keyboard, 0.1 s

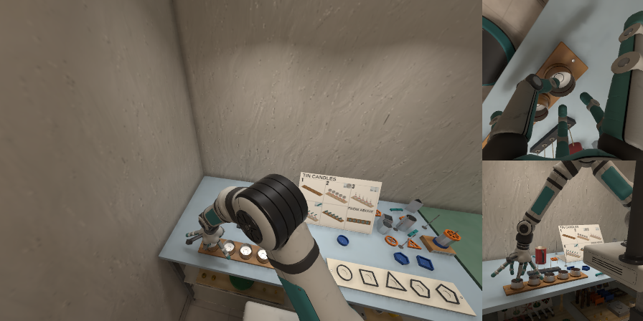R -146 793 412, -11 98 18, 40 -12 91, 56, tips 0 -22 147, 113 -37 129, 25 34 152, -25 35 152, -113 -37 129. Base. Camera 1709, 0 59 81, 100 0 0

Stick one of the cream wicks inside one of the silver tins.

> r1 w1 x12 thumb 0 -5 -1 middle 2 2 -2 ring -2 2 -2
